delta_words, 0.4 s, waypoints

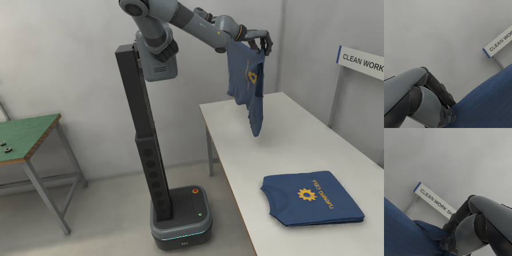R 284 254 1017, 45 89 10, 87 -46 17, 0, tips 15 36 124, 24 49 124, 6 49 125, -13 46 120. L 209 249 1607, 46 89 2, -89 46 -4, 1, tips 16 -36 124, 24 -52 125, 6 -54 126, -13 -48 121. Base. Camera 1655, -5 51 86, 99 11 0

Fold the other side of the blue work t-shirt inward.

R right 1 near 1 tipaway 0t503522492i499489496m500493496r500500500 L right 1 away 1 tipaway 0 close 1t503479492i499512495m500507497r499499500 B475500500
